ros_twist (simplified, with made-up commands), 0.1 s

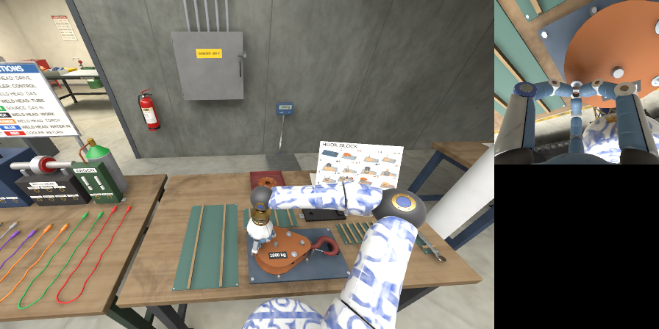R 402 104 85, 0 0 -100, -76 -66 0, 12, tips 0 -15 131, 12 6 132, -12 6 132. Base. Camera 27 150 743, 80 0 -60, -1 -100 0

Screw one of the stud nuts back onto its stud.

twist: {linear: {x: 0.001, y: 0.002, z: -0.032}, angular: {x: 0.01, y: 0.01, z: 0.34}}
gripper: {position: 0.000}
thumb: {thumb_x: 0.000, thumb_y: 0.000, thumb_z: 0.000}
index: {index_x: 0.000, index_y: 0.000, index_z: 0.000}
middle: {middle_x: 0.000, middle_y: 0.000, middle_z: 0.000}
cmd_vel: {linear: {x: 0.000, y: 0.000}, angular: {z: 0.00}}
